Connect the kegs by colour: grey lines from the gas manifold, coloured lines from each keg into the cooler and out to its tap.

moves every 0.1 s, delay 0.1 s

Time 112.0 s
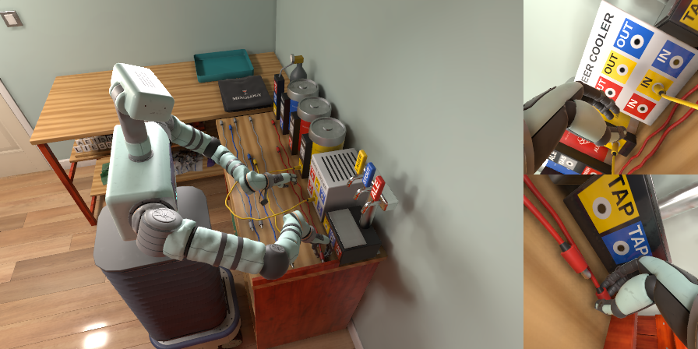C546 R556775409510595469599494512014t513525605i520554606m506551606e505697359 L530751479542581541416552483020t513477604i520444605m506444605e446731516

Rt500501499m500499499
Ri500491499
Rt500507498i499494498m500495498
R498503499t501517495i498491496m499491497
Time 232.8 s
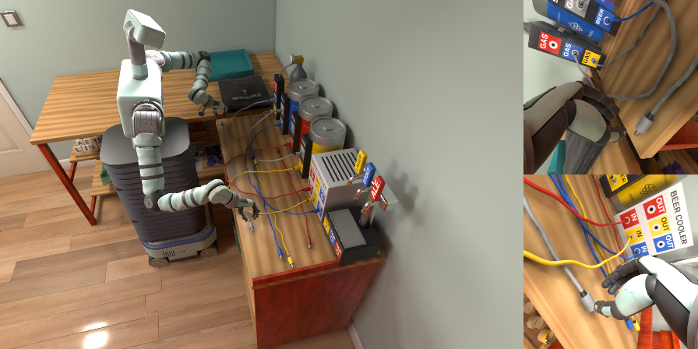C546 R488767447517595473593494536020t513523605i520556605m505556605e393753461 L447763618500595533402506480020t512477605i520444605m505444605e422710673

hold
R499500500500502500500 L498501498
R500503499500503500500 L498505496
R500507499499504500500 L499512496500499500500
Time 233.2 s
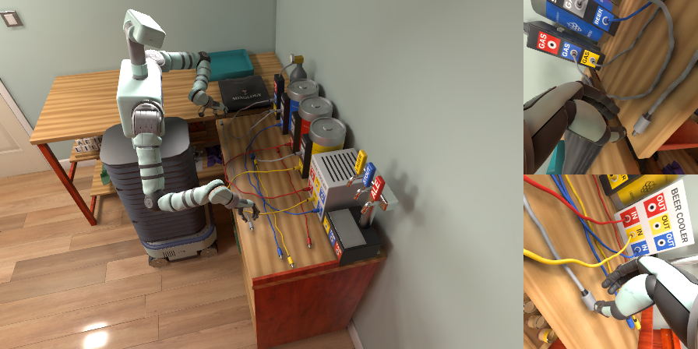C546 R488768447516595472594494533020t513523605i520556605m505556605e393753462 L446764617500595533402506480020t512477605i520444605m505444605e422712672

R500512499499504500500 L499519497
R499514500 L499522498
R499513501 L498521500
R499509500 L498514500
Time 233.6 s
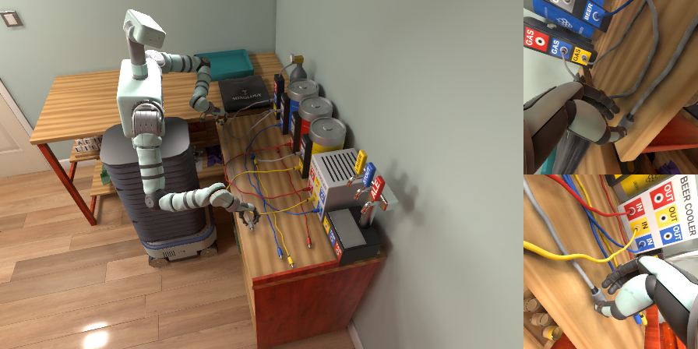C546 R488775446515595471595494530020t513523605i520556605m505556605e392755465 L446775616499594533402506479020t512477605i520444605m505444605e421718670

R498505500 L499507500499500500500
hold
Lt501500500
hold
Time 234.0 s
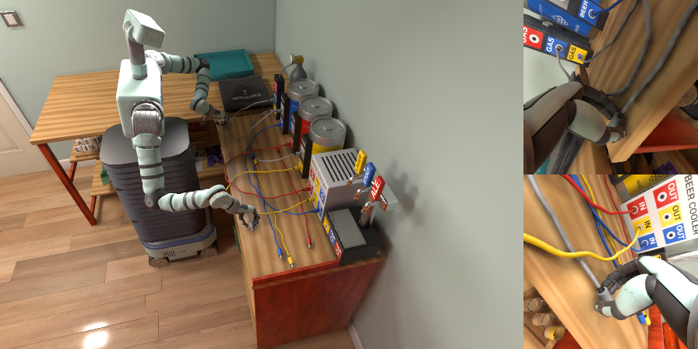C546 R488776446515594471595494530020t512523604i520556605m505556605e392756465 L446776616499595532402506479020t512477605i520445605m505444605e420719670

hold
Rt500504500i500495500m500495500 Lt501495500i500504500m500505500
hold
Rt500505500i500495500m500495500 Lt501494500i500505500m500506500
R499501500t500499500i500494500m500499500 Lt501500500i500505500m500501500
Rt500499500i500493500 Li500506500
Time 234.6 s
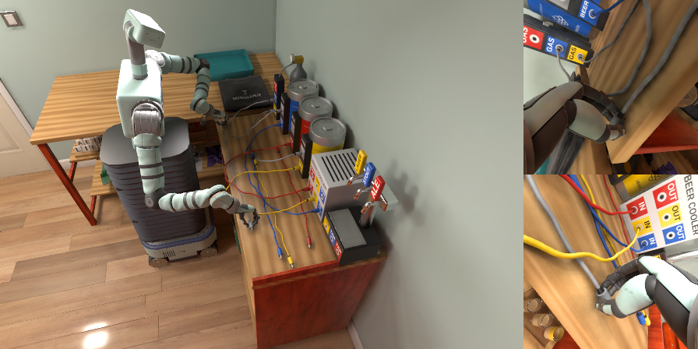C546 R488775447516594471595493530015t512525605i520554606m506552606e392756465 L447775616500595532402507479014t512474605i520447606m505448606e420719670

Ri500492499m500501499 Li500507499
Ri500490499 Li500508499
Ri500490499 Lt500494499i500505499m500503499
Rt501507498i500494497m500497499 Lt501485496i499509497m500507497
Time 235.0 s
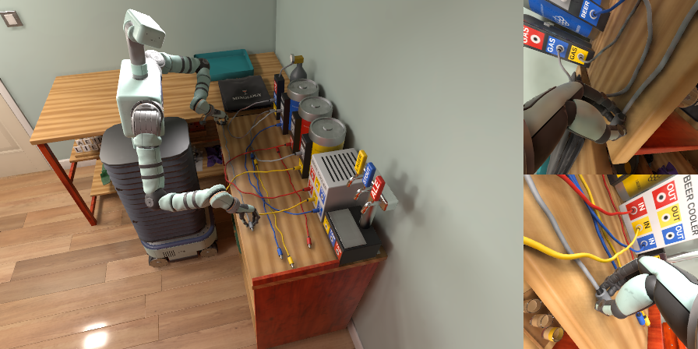C546 R488775447516594471595493530015t512524605i520550607m506552605e392756465 L447775616500595532402507479015t513475605i520448607m505448606e420719670

Rt502517495i498491496m499493498 Lt502477491i498513494m499511495
Rt503525491i497487494m499489496 Lt503476490i498516494m499512494
Rt503524491i497485494
Rm500490496
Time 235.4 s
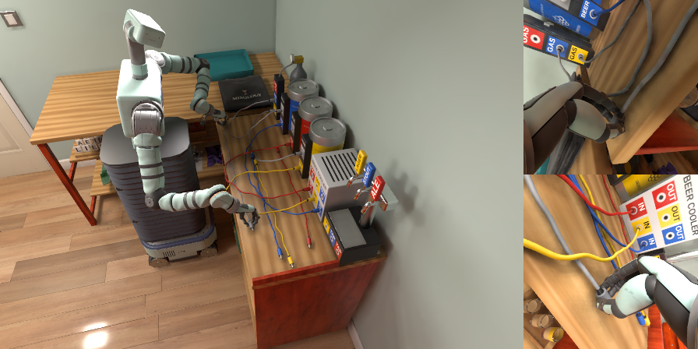C546 R488775447516594471595493530009t512527604i520549606m505550604e392756465 L447775617500595532402507479010t513472604i521449606m505449605e420719671

Lm499512494
Ri496484493
hold
R498500500 L497500499
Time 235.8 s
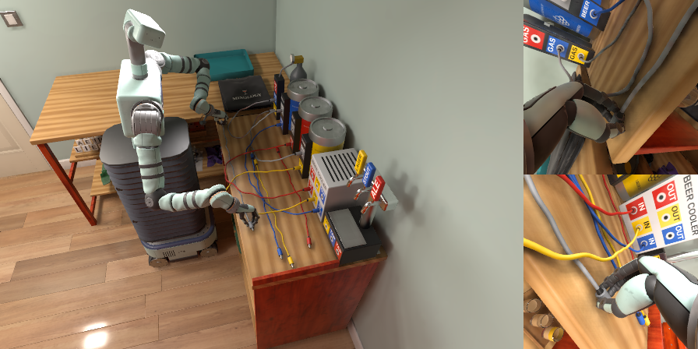C546 R488775447516594471595493530009t512527604i520549606m506549604e392756465 L447775617500595532402507479010t513472604i521449606m504449605e420719671

R498495500 L497495499
R492486501 L498487499
R482477502t503521492i499487495m499493497e489497496 L499478499t502480492i496513495m500510496
R471474501t503517494i499489496m499495498e481496494 L498474499t502484494i497510496m501508497
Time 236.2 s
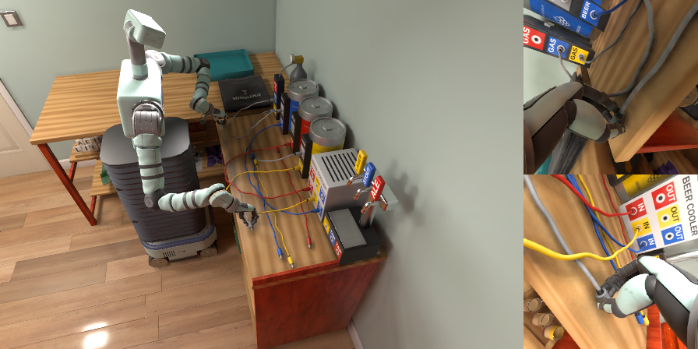C546 R486772447515594471595494530009t512527604i519549606m506549604e389755464 L446772616499595532402506479010t513472604i521450606m504450605e421717671

R464473500t503518493i499488495m499494497e473493491 L498474500
R461477499t503521492i498487495m499492496e468491492 L499478500
R460485498t503523491i497486495m499491496e465492497 L501486499
R461491496t503524490i496486494e464493501 L502490500
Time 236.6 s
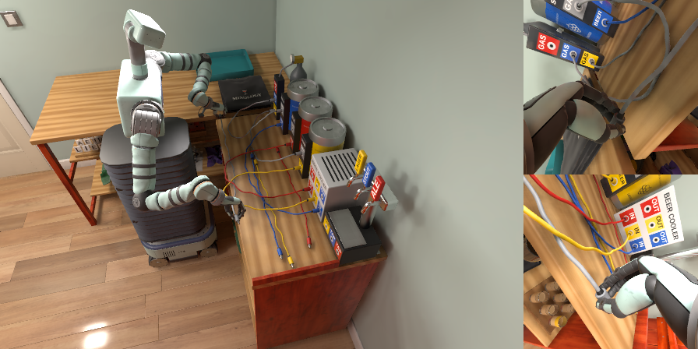C546 R470762447515594471595494530009t512527604i521549606m505549604e375752462 L446762616499595532402506479010t513473604i521450606m506450605e424711671

R462492494e466492502 L504490501e505489499
R470484495 L505481501e510472499
R481472497 L505465502e513451498
R491463498 L505452502e510439499
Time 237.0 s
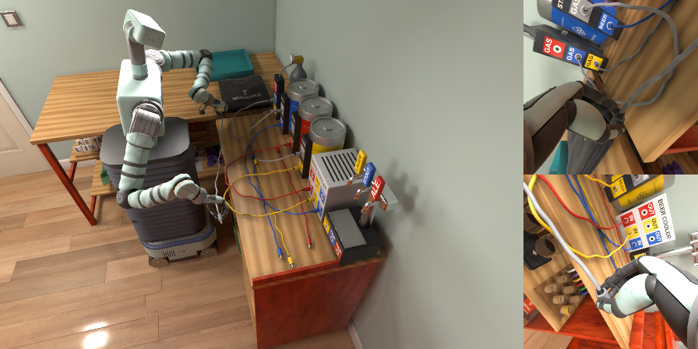C546 R456756445515594471595494530009t512527604i519549606m504549604e364746460 L448755616499595532402506479010t513473604i521450606m506450605e428698670

R496458499 L507445502t503480493i497511496m499509497e503436499
R498455502500497500500 L508442502t504478491i497512495m499510496e495444502
R498454506500492500500 L508441503501502500500t504476490i497514495m499511495e488457507
R497455516500486500500 L508442504501508500500
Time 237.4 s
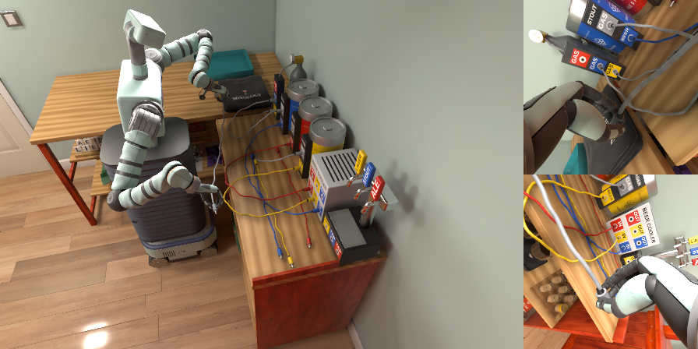C546 R455738445516594471594494534009t512527604i519549606m504549604e365733446 L452731616499595532402506480010t513473604i520450606m506450605e426674672

R497456529499478500500 L508444504500514501500
R502462543499473500500 L507453504500519501500i497514494
R511473556499471500500e535476481 L508466505501523500500e482516519
R520484564499471500500e549481484 L510481505501526500500
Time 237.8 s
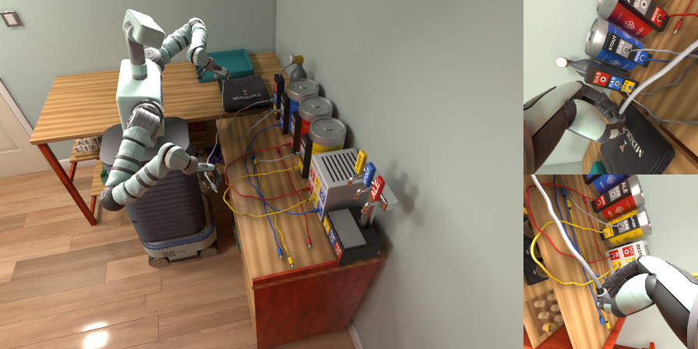C546 R456721460524594477577496563009t512527604i519549606m504549604e374718436 L456709617506595532400505504010t513473604i521451606m506450605e417672680

R525493568500471500500e556481488 L512493506501526501500
R527497570500471500500e564479494 L513499506501525501500
R528498570500470499500 L512499506501526500500
R526498566500472499500 L511499506501525499500
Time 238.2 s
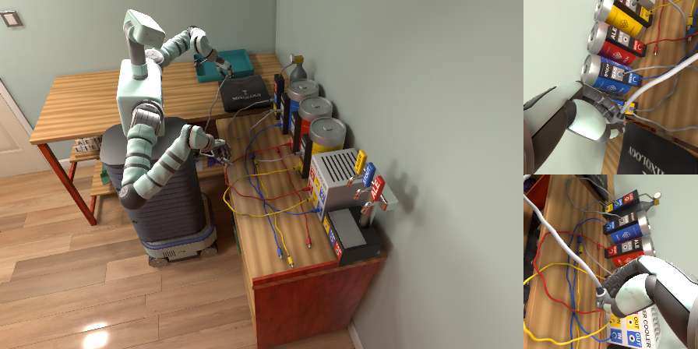C546 R470718494532594489538498593009t512527604i519549606m504549604e401707432 L463706619518594528411503546010t513473604i521451606m506450605e412686686

R523498561500474499500t502523491e562468512 L510499506501522499500
R522498556500476499500e560479519 L510500505501521500500
R523498555500477499500e564499530 L509500504501521500500
R523499556501476499500e565517541 L508499504501521500500
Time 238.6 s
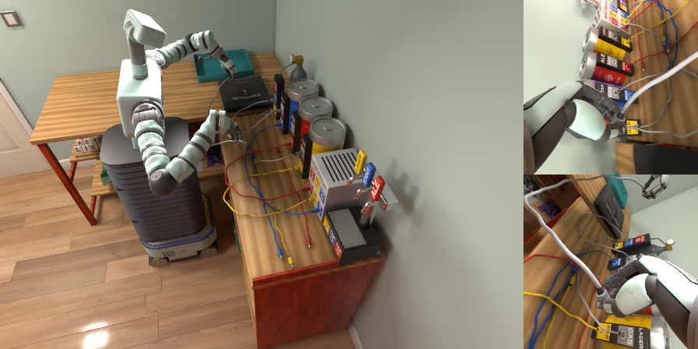C546 R479718516534594498507500600009t512527604i519549606m504549604e428698439 L467706621526594522429503570010t513473604i521451606m506450605e409696687

R521500559501477499500e561522548 L508501504501523500500
R518503560500481499500e554520552 L509504505501525500500
R519510553500487499500 L514511507502525501500
R523518542500494499500 L522520508502524501500
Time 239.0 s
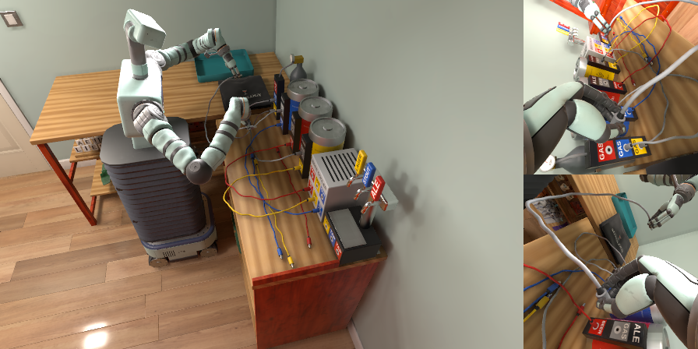C546 R489720541532594508477500597009t512527604i519549606m504549604e451706459 L472708623532594513458501591010t513473604i521451606m506450605e410704685

R528524529 L528525507501519500500
R532527519 L532528507500513499500
R534528513 L533529507501507499500e516522479
R535528510 L533529507501503499500
